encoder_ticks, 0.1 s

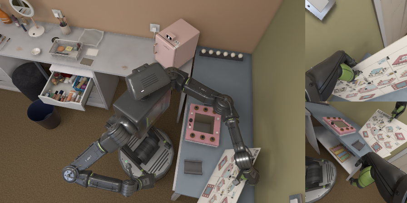R joints -40 56 21 135 85 -62 -24, 237 -245 118, -18 20 -96, 65 76 3, 26, tips 15 18 124, 15 75 126, 6 43 74, -10 40 66, -21 39 59. L joints 91 8 -87 56 63 -75 58, 656 34 256, -10 -1 -100, -99 -13 10, 0, tips 13 -39 123, 23 -51 126, 2 -52 123, -10 -43 56, -22 -42 51. Torso joints 442. Base. Camera 406 -414 1441, -31 38 -87, 78 62 0
1593,2688,2291,3588,3020,1339,1772,26,15,18,124,15,75,126,6,43,74,-10,40,66,-21,39,59,3083,2137,1055,2680,2764,1193,2706,0,13,-39,123,23,-51,126,2,-52,123,-10,-43,56,-22,-42,51,442,0,0,2048

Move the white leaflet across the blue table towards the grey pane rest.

1594,2689,2290,3588,3020,1339,1773,26,15,18,124,15,75,126,6,43,74,-10,40,66,-22,39,59,3076,2139,1051,2680,2758,1199,2709,0,19,-68,109,19,-34,118,4,-35,112,-11,-43,56,-21,-41,51,442,0,0,2048
